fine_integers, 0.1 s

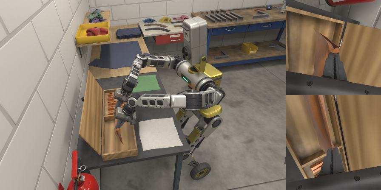R 594 -22 1006, 51 -12 -85, 83 -19 52, 2. L 633 143 1006, 51 -12 -85, 83 -19 53, 2. Base. Camera 720 873 1793, -25 -74 -62, -93 36 -5
59425,-2206,100577,20878,16677,4611,229,63341,14286,100639,20900,16575,4734,231,0,0,0

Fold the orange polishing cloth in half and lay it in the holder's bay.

62053,-2806,98752,20430,16283,5120,430,65960,13692,98832,20454,16218,5153,464,0,-1,2
